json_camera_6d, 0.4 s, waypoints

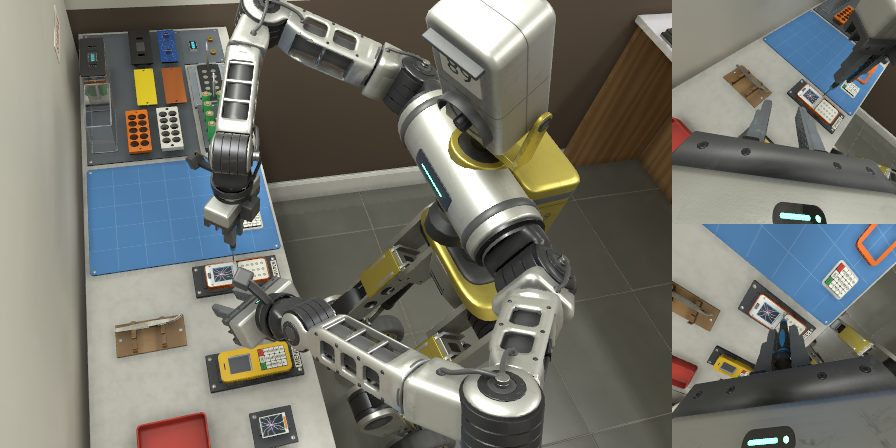R -187 17 1097, -12 61 79, 40 -69 60, 16. L -172 127 980, -65 -5 76, 65 -55 53, 34. Base. Camera 1006, 12 -61 -78
{"right": {"position": [-0.187, 0.017, 1.097], "rotation": [-0.908, -0.388, 0.161, 0.402, -0.694, 0.597], "gripper": 0.016}, "left": {"position": [-0.172, 0.127, 0.980], "rotation": [-0.388, -0.836, -0.389, 0.650, -0.547, 0.527], "gripper": 0.034}, "base": [0.000, 0.000, 0.000]}

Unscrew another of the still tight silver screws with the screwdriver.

{"right": {"position": [-0.188, 0.017, 1.096], "rotation": [-0.208, -0.787, 0.581, 0.971, -0.095, 0.220], "gripper": 0.000}, "left": {"position": [-0.172, 0.127, 0.981], "rotation": [-0.388, -0.836, -0.388, 0.650, -0.547, 0.527], "gripper": 0.034}, "base": [0.000, 0.000, 0.000]}
